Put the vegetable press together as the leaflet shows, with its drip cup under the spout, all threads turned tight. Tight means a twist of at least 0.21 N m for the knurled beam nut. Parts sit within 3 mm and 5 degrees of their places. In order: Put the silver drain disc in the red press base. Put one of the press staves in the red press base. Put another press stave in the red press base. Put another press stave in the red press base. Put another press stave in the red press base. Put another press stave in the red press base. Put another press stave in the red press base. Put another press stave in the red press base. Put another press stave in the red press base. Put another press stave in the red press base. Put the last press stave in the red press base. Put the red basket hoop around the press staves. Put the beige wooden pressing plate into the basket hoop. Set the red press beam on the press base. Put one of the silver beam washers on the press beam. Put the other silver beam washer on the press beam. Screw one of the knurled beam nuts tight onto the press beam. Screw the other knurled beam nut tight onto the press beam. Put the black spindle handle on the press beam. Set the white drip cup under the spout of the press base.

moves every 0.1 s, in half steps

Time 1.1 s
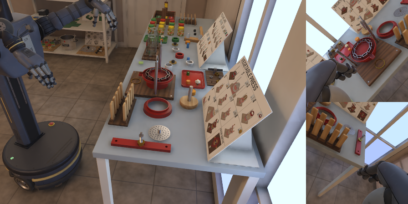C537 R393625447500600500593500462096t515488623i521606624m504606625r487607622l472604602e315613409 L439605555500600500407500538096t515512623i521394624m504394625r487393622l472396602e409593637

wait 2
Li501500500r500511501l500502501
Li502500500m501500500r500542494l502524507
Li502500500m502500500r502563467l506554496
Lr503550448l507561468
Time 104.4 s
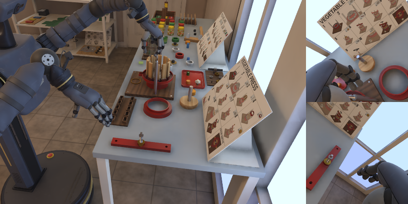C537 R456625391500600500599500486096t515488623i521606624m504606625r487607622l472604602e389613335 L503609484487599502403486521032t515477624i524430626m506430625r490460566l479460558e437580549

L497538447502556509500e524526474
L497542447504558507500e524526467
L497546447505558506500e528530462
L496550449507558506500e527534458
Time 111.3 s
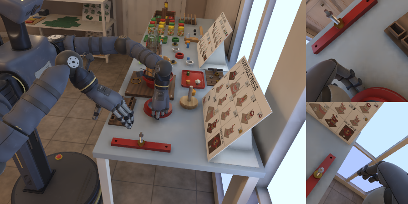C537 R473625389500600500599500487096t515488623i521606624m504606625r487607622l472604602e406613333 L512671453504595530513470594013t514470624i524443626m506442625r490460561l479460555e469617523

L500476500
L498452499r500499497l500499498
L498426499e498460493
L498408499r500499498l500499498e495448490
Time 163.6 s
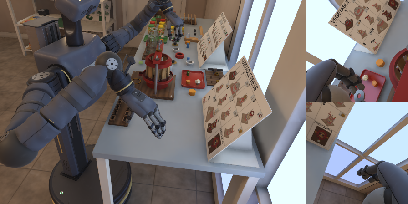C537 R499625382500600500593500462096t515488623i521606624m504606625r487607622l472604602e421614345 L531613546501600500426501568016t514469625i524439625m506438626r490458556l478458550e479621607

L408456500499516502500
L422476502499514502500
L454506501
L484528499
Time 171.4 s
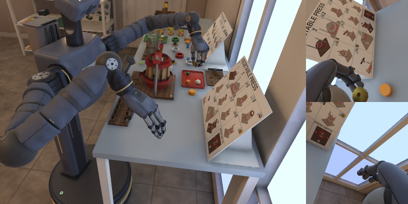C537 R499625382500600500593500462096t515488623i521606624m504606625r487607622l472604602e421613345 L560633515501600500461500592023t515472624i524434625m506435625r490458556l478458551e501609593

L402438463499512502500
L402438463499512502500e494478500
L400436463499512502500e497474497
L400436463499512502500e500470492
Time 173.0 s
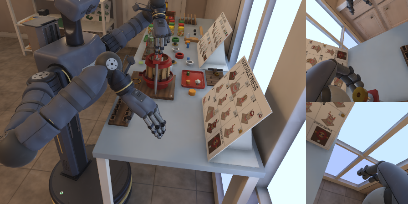C537 R499625382500600500593500462096t515488623i521606624m504606625r487607622l472604602e420613345 L511611496500600500478500598023t515472624i524434625m506435625r490458556l478458551e500598591

L500504500
L500510500498500499500
L500512500
L502510501
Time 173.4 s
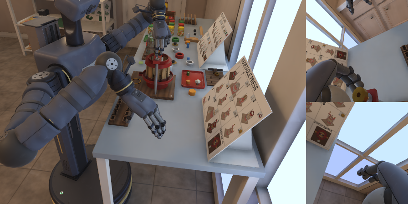C537 R499625382500600500593500462096t515488623i521606624m504606625r487607622l472604602e420613345 L511613496500600499478501598023t515472624i524434625m506435625r490458556l478458551e499600592

L500510500
L500512500
L500512500
L500510500
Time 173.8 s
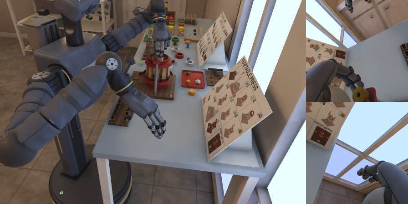C537 R499625382500600500593500462096t515488623i521606624m504606625r487607622l472604602e420613345 L511616496500600499478501598023t515472624i524434625m506435625r490458556l478458551e499601592

L500510500
Lt502493499r500499499
L500502500
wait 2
L498504499t501495499i499503499m500502499
L502506501502500501500t500499500i500501500m500501500
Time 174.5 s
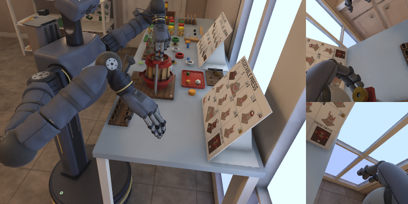C537 R499625382500600500593500462096t515488623i521606624m504606625r487607622l472604602e420613345 L511616496500600499478501598023t515472624i524434625m506435625r490457556l478458551e499601592

L517506513t500501500i500499500m500499500
L524504524t500503500i500497500m500497500
L486500513t500504500i500498500m500495500
L440500493t500504500i499501499
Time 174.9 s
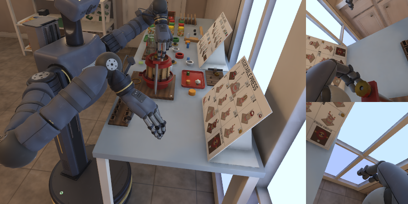C537 R499626382500600500593500462096t515488623i521606624m504606625r487607622l472604602e420613345 L512617498500600500478500598031t515475624i525426626m506432625r490457556l478458551e498603594

L448500472e503474488
L485500464
L540498483m500501499r500501502l500501501
L576500510r500502504l500502504
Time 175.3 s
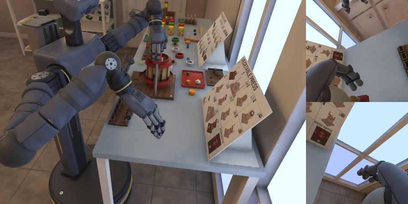C537 R498625382500600500593500462096t515488623i521606624m504606625r487607622l472604602e420613345 L509617493500600500478500598034t517478625i524429625m506430625r490457556l478458551e500599591

L557502533m500499500r500501503l500501503
L512502539t495494499
L454498516t499498499r500500502l501500502
L422496488t500499500
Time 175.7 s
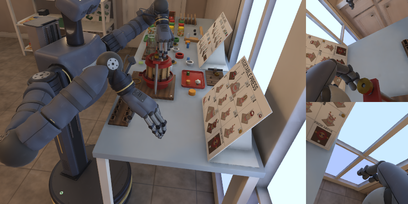C537 R499625383500600500593500462096t515488623i521606624m504606625r487607622l472604602e421613345 L513617499500600499478501598035t515477624i524425626m506429625r490459559l478460554e498603594

L442500469
L487500465i500502500r500500502l500500502
L544500486e513488485
L576502510r500500502
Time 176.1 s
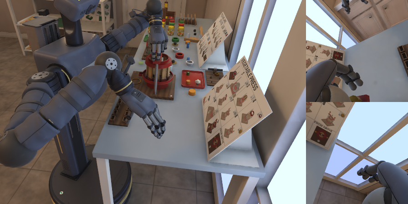C537 R498625382500600500593500462096t515488623i521606624m504606625r487607622l472604602e420613345 L510617493500600500478500598034t518478625i524429625m506429625r490459562l478460557e500599591

L554500530r500500502l500500502
L508502536t495495499
L456500516t499499500r500500502
L424498490l501501501
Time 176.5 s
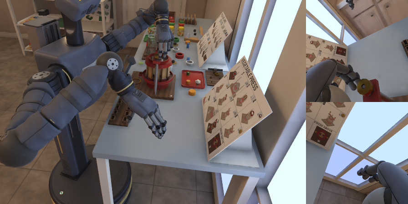C537 R499626382500600500593500462096t515488623i521606624m504606625r487607622l472604602e420613345 L513617499500600499478501598035t514477624i524425626m506429625r490459564l478460559e498603594

L442498471r500501501
L487500465m500504499r500501501
L544500484
L576502510e504508499
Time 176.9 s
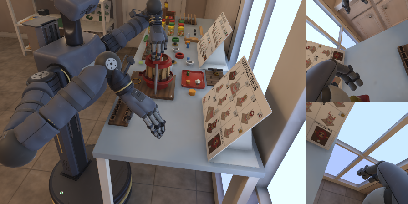C537 R498625382500600500593500462096t515488623i521606624m504606625r487607622l472604602e420613345 L510617493500600500478500598035t518479625i524429625m506429625r490460566l479461559e501600590

L553502532e488514513
L508500536t496495499
L454498516
L424498490t500499500
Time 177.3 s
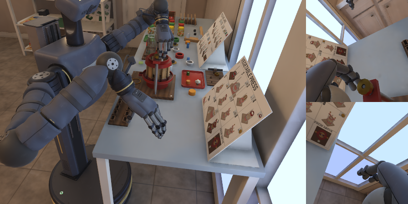C537 R499625382500600500593500462096t515488623i521606624m504606625r487607622l472604602e421613345 L513617499500600499478501598035t514477624i524425626m506430625r490460566l479461559e498603594

L444500471
L487500465
L542500483
L576502510
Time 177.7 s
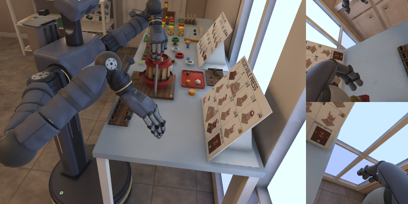C537 R498625382500600500593500462096t515488623i521606624m504606625r487607622l472604602e420613345 L509617493500600500478500598034t518478625i524429625m506429625r490460566l479461559e500600590

L556502531
L510500536t495495499
L454498516t499499499e478502519
L422498490
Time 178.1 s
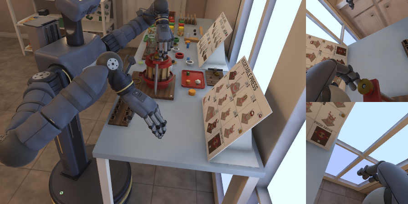C537 R499626382500600500593500462096t515488623i521606624m504606625r487607622l472604602e420613345 L513617499500600499478501598034t514477624i524425626m506430625r490460566l479461559e498603594

L442500471
L487500465
L544500484
L576502510
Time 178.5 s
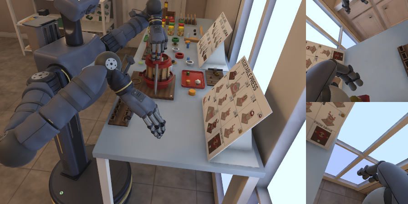C537 R498625382500600500593500462096t515488623i521606624m504606625r487607622l472604602e420613345 L509617493500600500478500598034t517479624i524429625m506429625r490460566l479461559e500599591

L554502530
L510502536t496495500
L456498516t499498500
L424498490
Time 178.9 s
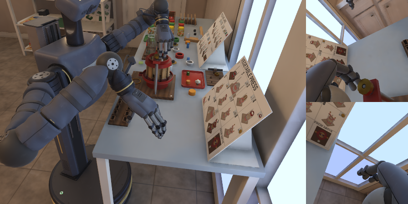C537 R499626382500600500593500462096t515488623i521606624m504606625r487607622l472604602e420613345 L513617499500600499478501598035t514477624i524425626m506430625r490460566l479461559e498603594

L442500471t501500500e503474488
L487500465
L542498483
L576502510
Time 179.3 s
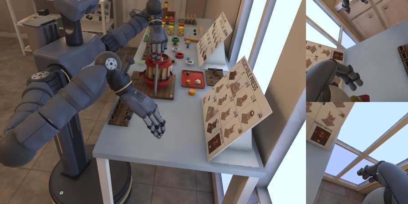C537 R498625382500600500593500462096t515488623i521606624m504606625r487607622l472604602e420613345 L509617493500600500478500598034t518478624i524429625m506429625r490460566l479461559e500599591

L556502531t497499500
L510502536t495495499
L454498516t499498500
L422498490
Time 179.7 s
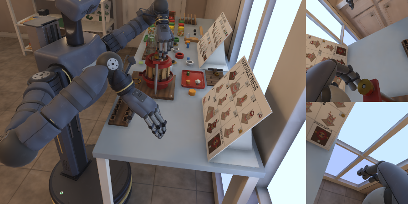C537 R499626382500600500593500462096t515488623i521606624m504606625r487607622l472604602e420613345 L515617499500600499478500598033t515477624i524428626m506430625r490460566l479461559e498603594

L442500471
L487500465
L544500484t500501500e513488485
L575502507
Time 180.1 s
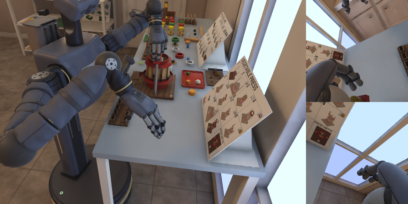C537 R498625382500600500593500462096t515488623i521606624m504606625r487607622l472604602e420613345 L510617493500600500478500598034t518478625i524429625m506429625r490460566l479461559e500599591

L534500518
L483502514t495494499
L471500506t499498500
Lt500499500
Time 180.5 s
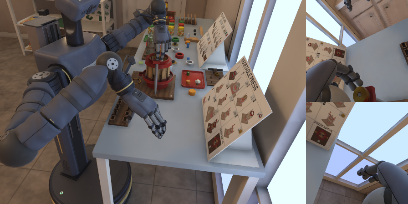C537 R499625382500600500593500462096t515488623i521606624m504606625r487607622l472604602e420613345 L511617496500600500478500598033t514477624i524429625m506430625r490460566l479461559e499601592

hold
hold
hold
hold
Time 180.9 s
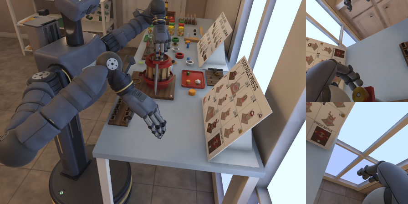C537 R499625382500600500593500462096t515488623i521606624m504606625r487607622l472604602e420613345 L511617496500600500478500598033t515477624i524429625m506430625r490460566l479461559e499601592

L498498499
L498498499
hold
hold
hold
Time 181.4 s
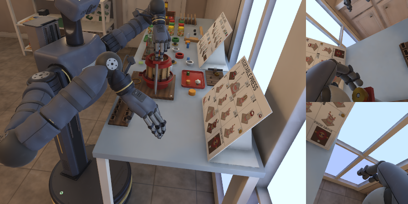C537 R499625382500600500593500462096t515488623i521606624m504606625r487607622l472604602e420613345 L511617496500600500478500598033t515477624i524429625m506430625r490460566l479461559e499601592

L518500516
L528500525
L484500512
L438500490
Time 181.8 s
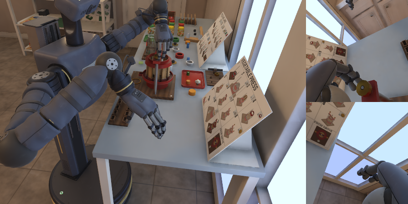C537 R499626382500600500593500462096t515488623i521606624m504606625r487607622l472604602e420613345 L512617499500600500478500598035t515477624i524425626m506430625r490460566l479461559e498603594

L448500472i499506499
L485500464i500502500
L540500483e513486483
L576502510
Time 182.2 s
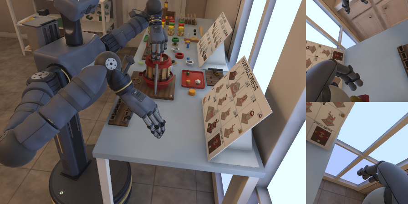C537 R498625382500600500593500462096t515488623i521606624m504606625r487607622l472604602e420613345 L509617493500600500478500598034t517478625i524430625m506429625r490460566l479461559e500599591

L553500532500500500500
L508500536t496495499
L454498516t499499500
L424498490
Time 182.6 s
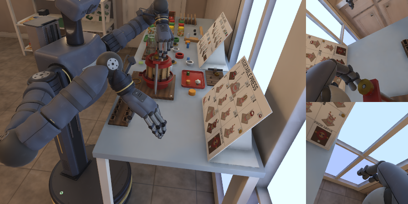C537 R499626382500600500593500462096t515488623i521606624m504606625r487607622l472604602e420613345 L515617499500600500478500598034t514477624i524427626m506430625r490460566l479461559e498602594

L444500471t501500500i500505499
L487500465
L542500483
L576502510
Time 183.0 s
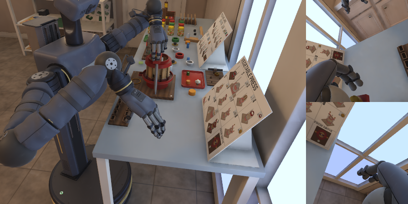C537 R498625382500600500593500462096t515488623i521606624m504606625r487607622l472604602e420613345 L509617493500600501478499598033t518478625i524430625m506429625r490460566l479461559e501599590

L553502532
L508502536t495495499
L454498516t499499500e478502519
L422498490
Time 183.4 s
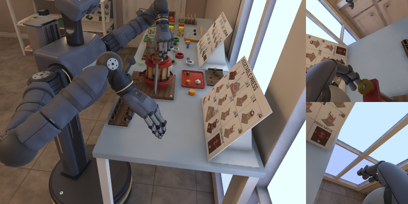C537 R499626382500600500593500462096t515488623i521606624m504606625r487607622l472604602e420613345 L513617499500600500478500598035t514477624i523425626m506430625r490460566l479461559e498603594

L442500471
L487500465
L544500484
L576502510
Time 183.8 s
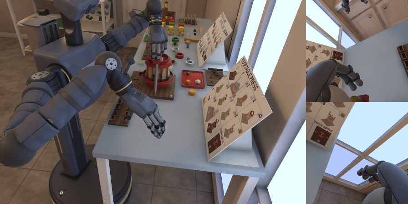C537 R498625382500600500593500462096t515488623i521606624m504606625r487607622l472604602e420613345 L507617493500600500479500598033t515477624i524429625m506429625r490460566l479461559e501599590

L553500532
L508500536t496495499
L454500516
L424498490t500499500e488488505
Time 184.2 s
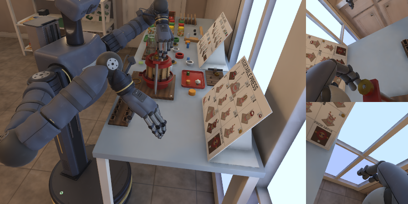C537 R499626382500600500593500462096t515488623i521606624m504606625r487607622l472604602e420613345 L513617499500600500478500598035t514477624i523425626m506430625r490460566l479461559e498603594

L444500471
L487500465
L542500483
L576502510
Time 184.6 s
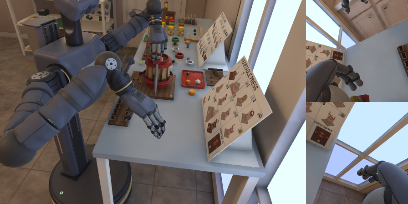C537 R498625382500600500593500462096t515488623i521606624m504606625r487607622l472604602e420613345 L509617493500600501478499598033t517478625i524429625m506429625r490460566l479461559e500599590

L553502532
L508500536t496495499
L454498516t499499499
L424498490
